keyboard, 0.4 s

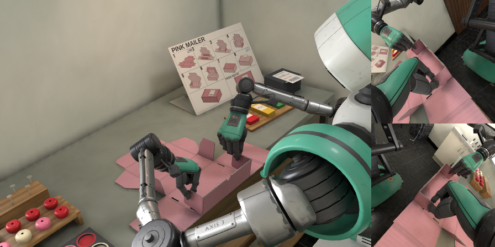R 95 738 1044, 0 100 -1, -51 -1 -86, 0, tips 17 39 123, 17 51 125, 6 45 63, -10 43 56, -22 42 51. L -56 742 884, 0 100 -1, -83 0 -56, 0, tips 18 -39 124, 17 -51 126, 7 -45 63, -10 -43 56, -22 -42 51. Base. Camera 808, -5 50 86, 100 9 0

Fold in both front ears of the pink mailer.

R> d3 w4 e3 thumb -4 -19 8 index -3 22 9 L> a3 s4 q3 thumb -3 21 8 index -2 -22 10
